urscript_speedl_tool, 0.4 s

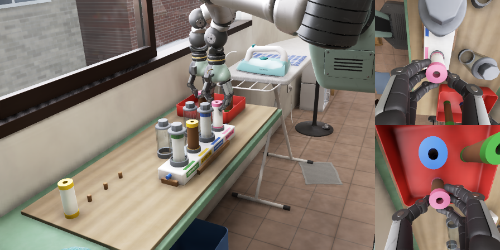R 27 498 1468, 0 100 0, 87 0 -50, 26, tips 0 -19 143, 23 22 146, 0 25 147, -23 3 140. L 80 460 1243, 0 100 -4, -87 2 49, 24, tips 0 19 144, 23 -21 146, 0 -23 146, -23 -3 140. Base. Camera 1424, -2 39 92, 100 6 0

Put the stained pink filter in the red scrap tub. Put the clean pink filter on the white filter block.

speedl(in_tool([0.000, -0.002, -0.004, 0.00, 0.00, 0.00]), a=5) # right
rq_move(231) # right
set_thumb([0.000, 0.000, 0.000]) # right
set_index([0.000, 0.000, 0.000]) # right
set_middle([0.000, 0.000, 0.000]) # right
set_ring([0.000, 0.000, 0.000]) # right
speedl(in_tool([0.002, 0.000, 0.007, 0.00, 0.00, 0.00]), a=5) # left
rq_move(236) # left
set_thumb([0.000, 0.000, 0.000]) # left
set_index([0.000, 0.000, 0.000]) # left
set_middle([0.000, 0.000, 0.000]) # left
set_ring([0.000, 0.000, 0.000]) # left
set_base([0.000, 0.000, 0.000])
